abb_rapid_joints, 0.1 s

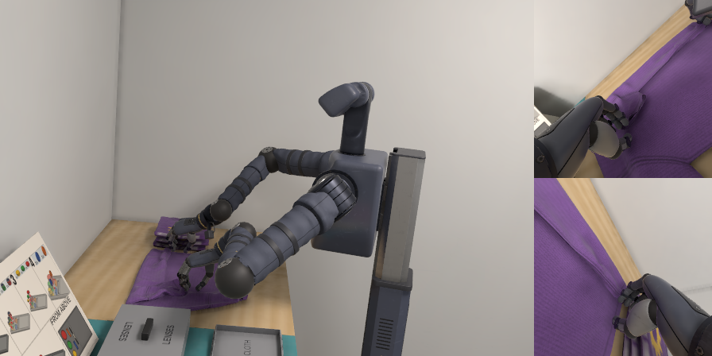R joints 86 28 -116 100 25 -70 77, 603 -133 833, 24 -36 -90, 95 26 15, 25, tips 15 27 124, 21 67 125, 4 67 125, -12 68 122, -28 69 110. L joints 45 47 -78 132 8 -93 87, 443 157 834, 15 4 -99, -98 -15 -15, 15, tips 16 -34 122, 21 -63 124, 4 -66 124, -12 -63 121, -28 -65 109. Torso joints 669. Base. Camera -98 1748 1536, 21 -95 -21, -97 -24 9
T_ROB_R: MoveAbsJ [85.8,28.3,-115.5,100.2,25.1,-69.8,76.6], vmax, fine, tool0;
T_ROB_R: g_MoveTo 25.3;
T_ROB_R: Set_thumb [15.1,26.7,124.3];
T_ROB_R: Set_index [20.9,66.8,125.4];
T_ROB_R: Set_middle [4.0,67.3,125.5];
T_ROB_R: Set_ring [-12.5,67.6,121.7];
T_ROB_R: Set_little [-27.7,69.1,109.6];
T_ROB_L: MoveAbsJ [45.3,46.7,-77.6,132.1,7.9,-93.1,86.6], vmax, fine, tool0;
T_ROB_L: g_MoveTo 15.4;
T_ROB_L: Set_thumb [15.8,-34.0,122.3];
T_ROB_L: Set_index [21.3,-63.4,124.2];
T_ROB_L: Set_middle [3.9,-65.5,124.2];
T_ROB_L: Set_ring [-12.4,-62.5,121.2];
T_ROB_L: Set_little [-28.0,-65.0,109.2];
Set_torso [668.8];
Set_base [0.0,0.0,0.0];

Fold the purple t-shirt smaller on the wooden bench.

T_ROB_R: MoveAbsJ [87.5,30.4,-114.5,103.5,30.9,-70.3,73.3], vmax, fine, tool0;
T_ROB_R: g_MoveTo 25.4;
T_ROB_R: Set_thumb [15.1,26.8,124.7];
T_ROB_R: Set_middle [4.0,67.6,125.3];
T_ROB_R: Set_ring [-12.5,67.1,121.9];
T_ROB_R: Set_little [-27.9,68.4,109.0];
T_ROB_L: MoveAbsJ [45.4,46.0,-75.4,134.1,13.3,-96.8,87.2], vmax, fine, tool0;
T_ROB_L: g_MoveTo 23.2;
T_ROB_L: Set_thumb [14.7,-27.3,124.5];
T_ROB_L: Set_index [21.3,-66.7,125.3];
T_ROB_L: Set_middle [3.9,-66.7,125.3];
T_ROB_L: Set_ring [-12.4,-67.6,121.2];
T_ROB_L: Set_little [-28.0,-69.1,109.2];
